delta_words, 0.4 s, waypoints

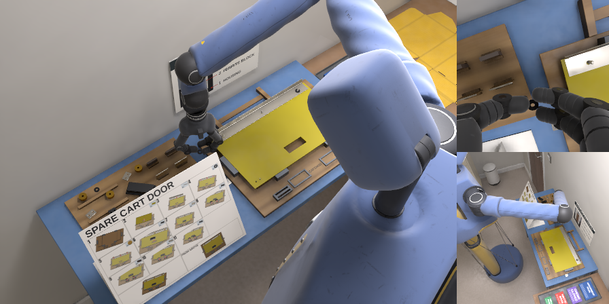R -87 1340 967, 1 100 0, 96 -1 28, 5, tips 0 -16 158, 15 8 159, -15 15 161. Base. Camera 1402, 0 81 58, 100 -1 0

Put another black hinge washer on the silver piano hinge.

R right 35 away 35 cw 28 close 5t500502499i500499500m500496498 B500501500
